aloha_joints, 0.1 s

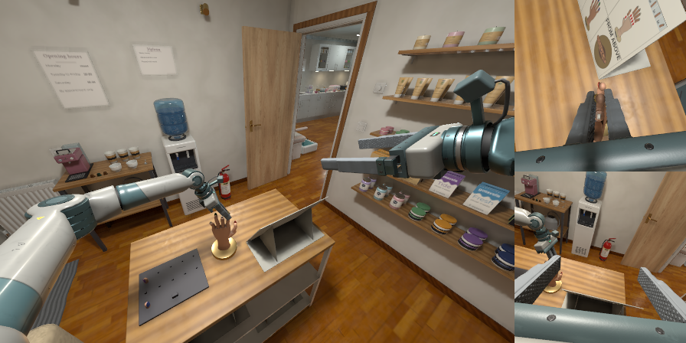R joints 73 51 -23 144 -106 88 39, 525 -185 670, 76 50 -41, 59 -80 12, 128. L joints 77 40 -88 82 93 -59 156, 723 180 244, 17 -41 -90, -89 -45 4, 16. Torso joints 893. Base. Camera 146 5 841, 85 5 -52, 6 -100 0
[1.343, 0.696, -1.540, 1.439, 1.630, -1.023, 2.720, 0.12, 1.267, 0.895, -0.406, 2.506, -1.848, 1.543, 0.679, 1.00, 0.893, 0.000, 0.000, 0.000]

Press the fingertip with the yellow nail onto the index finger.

[1.346, 0.698, -1.539, 1.443, 1.628, -1.026, 2.723, 0.00, 1.268, 0.895, -0.406, 2.507, -1.847, 1.544, 0.680, 1.00, 0.893, 0.000, 0.000, 0.000]
